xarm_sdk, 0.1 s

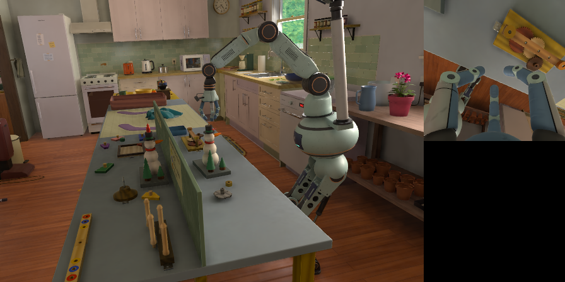R 541 24 171, 1 2 -100, 20 -98 -1, 40, tips 0 -28 146, 24 14 146, -25 14 147. Base. Camera 531 1690 554, 1 -96 -30, -100 1 -5
arm.set_servo_cartesian([541.1, 24.5, 171.5, -179.2, -0.7, 11.6])
arm.set_gripper_position(240)
arm.move_thumb(0.0, -28.1, 146.5)
arm.move_index(24.3, 13.8, 146.5)
arm.move_middle(-24.5, 13.9, 146.9)
base.move(0.0, 0.0, 0.0)

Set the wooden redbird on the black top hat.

arm.set_servo_cartesian([539.3, -33.9, 155.6, -179.5, -0.5, 20.1])
arm.set_gripper_position(242)
arm.move_thumb(0.0, -27.9, 146.5)
arm.move_index(24.4, 13.7, 146.6)
arm.move_middle(-24.5, 13.7, 147.0)
base.move(0.0, 0.1, 0.0)
